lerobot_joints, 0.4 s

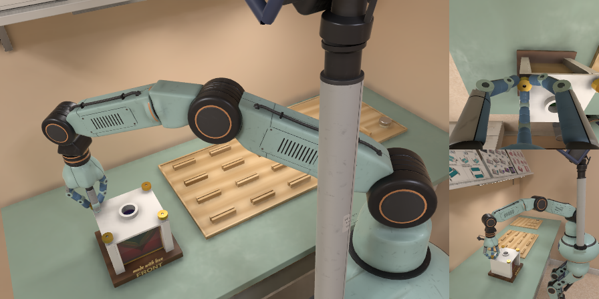R joints -49 58 43 -6 73 170, 437 517 158, 0 0 -100, -49 -87 0, 20, tips 0 -17 146, 16 9 146, -15 10 146. Torso joints 273. Base. Camera -342 540 876, 69 -36 -62, -49 -87 -4
{"j1.pos": -49.1, "j2.pos": 58.1, "j3.pos": 43.3, "j4.pos": -6.5, "j5.pos": 73.3, "j6.pos": 169.9, "grip.pos": 14, "thumb_x.pos": 0.0, "thumb_y.pos": -17.4, "thumb_z.pos": 145.7, "index_x.pos": 15.8, "index_y.pos": 8.9, "index_z.pos": 145.9, "middle_x.pos": -15.1, "middle_y.pos": 9.8, "middle_z.pos": 146.5, "t1.pos": 273.2, "forward.pos": 0.0, "left.pos": 0.0, "turn_left.pos": 0.0}

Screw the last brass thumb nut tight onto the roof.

{"j1.pos": -49.1, "j2.pos": 57.7, "j3.pos": 43.8, "j4.pos": -6.4, "j5.pos": 73.2, "j6.pos": 156.7, "grip.pos": 19, "thumb_x.pos": 0.0, "thumb_y.pos": -22.0, "thumb_z.pos": 146.1, "index_x.pos": 19.9, "index_y.pos": 11.0, "index_z.pos": 146.5, "middle_x.pos": -18.8, "middle_y.pos": 11.8, "middle_z.pos": 147.0, "t1.pos": 273.2, "forward.pos": 0.0, "left.pos": 0.0, "turn_left.pos": 0.0}
